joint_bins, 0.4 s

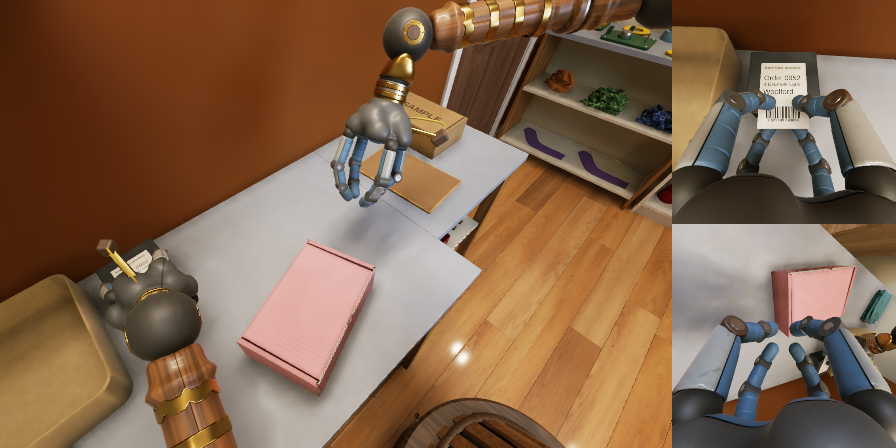R joints 51 79 -99 100 105 -65 -17, 647 -123 185, -13 52 -85, 54 75 38, 30, tips 0 -25 179, 25 0 179, 0 25 178, -25 0 179. L joints 52 24 -65 97 7 -59 155, 847 270 79, 77 1 -64, 46 -71 54, 40, tips 0 29 179, 30 0 179, 0 -30 179, -29 0 179. Torso joints 405. Base. Camera 379 229 623, 44 -46 -77, -73 -68 -1

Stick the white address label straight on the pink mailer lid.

128 128 128 128 128 128 128 39 128 128 128 128 128 128 128 128 128 128 128 128 128 128 128 128 128 128 128 36 128 121 128 122 128 128 128 133 128 135 128 129 128 128 128 128
